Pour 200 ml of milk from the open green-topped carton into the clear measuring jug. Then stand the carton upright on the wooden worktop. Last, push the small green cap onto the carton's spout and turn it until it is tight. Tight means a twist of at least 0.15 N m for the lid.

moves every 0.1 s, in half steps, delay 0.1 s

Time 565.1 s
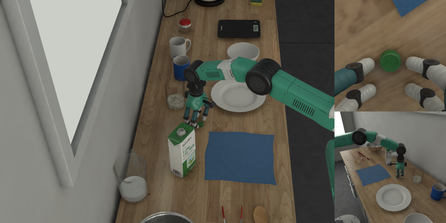C541 R507846628500600499440499420034t518475646i518525646m482525646r482475646e564759585

Rt500498500i500501500m500502500r500498500
hold
Rm500502501r500498501
hold
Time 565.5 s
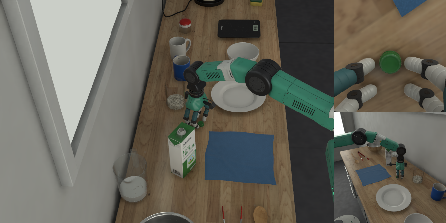C541 R507847628500600499440499420034t518474646i518525646m482525646r482475646e564759585

hold
hold
Rt500511501i500489501m500488500r500512500
hold
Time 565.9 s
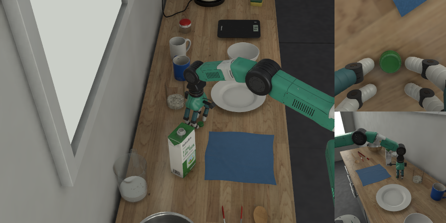C541 R507847628499600500440499420035t518474646i518525646m482526647r482474647e564759585

Rt500512500i500489500m500488500r500512500
Rt500502498i500495498m500496498r500504498
Rt500507495i500488494m500492495r500508495
Rt500512493i500480490m500486492r500514492
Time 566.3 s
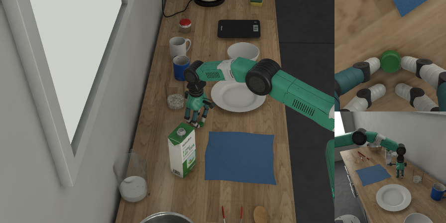C541 R507846628499600499440499420023t518481647i518520648m482514646r482486646e564759585

Rt500514495i500481492
Rt500515495i500481493m500490496r500510496
Rr500507498
hold
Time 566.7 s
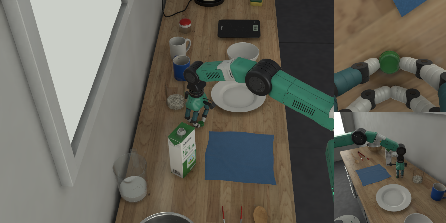C541 R507847628500600499440499420021t518481646i518519646m482506642r482494642e564759585

hold
R500484500
R498466500500498500500
R498444500500490500500
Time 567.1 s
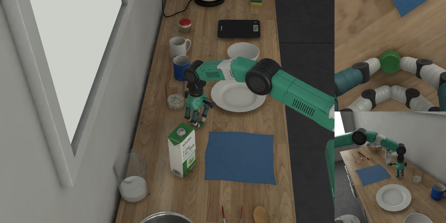C541 R507845628499600500440499420021t518482646i518519646m482506642r482494642e564759585

R498430496500480500500
R499410492500470500500
R498396484500462498500
R493382471500454498500
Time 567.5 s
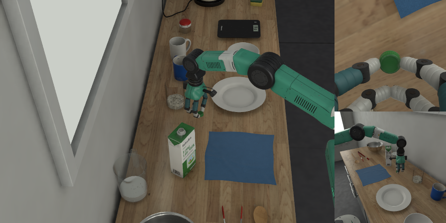C541 R507830627499600500453499412021t518482646i518519646m482506642r482494642e566751584

R488376459500446500500
R486378440500442500500
R481388424500442500500
R477402407500440500500
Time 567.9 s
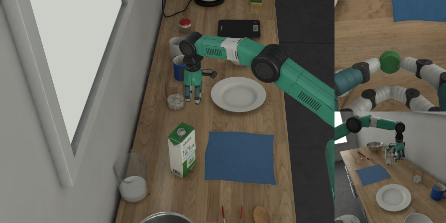C541 R504805618500600500488500401021t518482646i518519646m482506642r482494642e567739577

R472416395500440500500
R471432383500440498500
R468448378500440498500
R468466376498440500500
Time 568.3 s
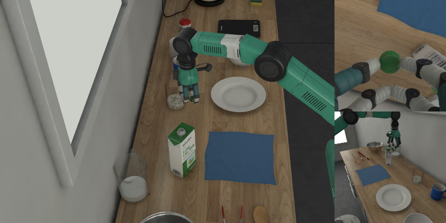C541 R498789597500600501529501404021t518482646i518519646m482506642r482494642e567728565

R470480380498444500500
R473494391500446500500
R475508405500448500500
R479520426500450500500
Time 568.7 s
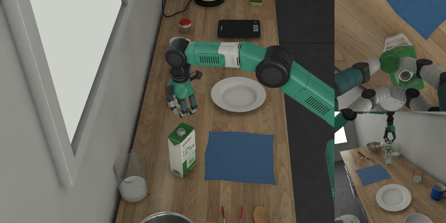C541 R492786574500600501564500423021t518482646i518519646m482506642r482494642e565723552

R485524446498456500500
R491526467498468500500
R496524481500480502500
R499516492
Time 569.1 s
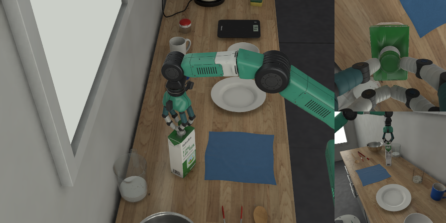C541 R489791564500600500582500443021t518482646i518519646m482506642r482494642e563724546

hold
hold
hold
hold
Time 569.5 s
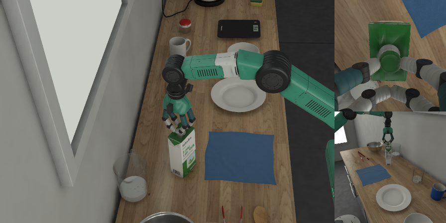C541 R489792563499600500583501445021t518482646i518519646m482506642r482494642e563723545

R498508502
R498516502
R498520502
R498518500
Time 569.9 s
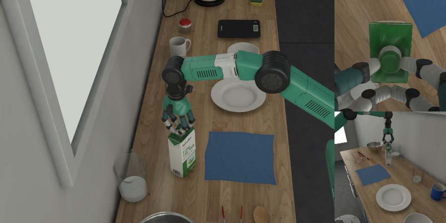C541 R489794563499600500583501445021t518482646i518519646m482506642r482494642e563723546

R500514500
R500512500
hold
hold
